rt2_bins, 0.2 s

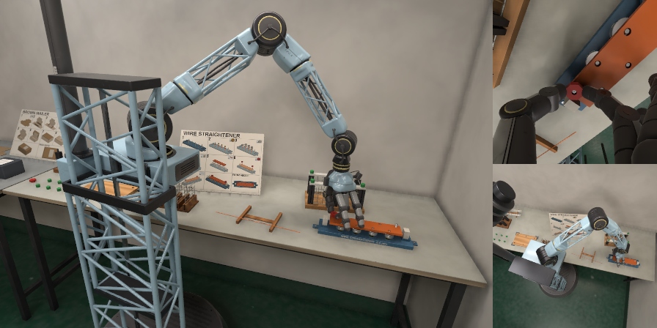R 373 -596 72, 0 0 -100, -72 -70 0, 21, tips 0 -24 176, 30 113 166, 0 20 177, -30 113 166. Base. Camera -694 -687 653, 85 38 -36, 41 -91 2

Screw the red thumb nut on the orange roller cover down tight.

0 128 128 128 128 127 82 245 128 128 128 128 124 130 128 128 128 128 124 130 128 128 128
